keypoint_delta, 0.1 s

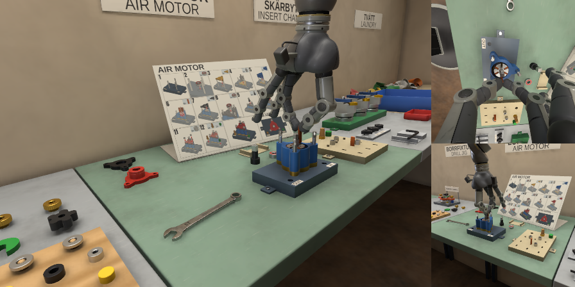R 172 124 544, -7 99 10, -62 -12 77, 0, tips 0 -13 175, 30 95 176, 0 9 178, -30 94 177. Base. Camera 250, -2 28 96, 100 7 0

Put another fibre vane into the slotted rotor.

R501504500498501502498500502t500512495i500500500m500480490r500500500 B500500500
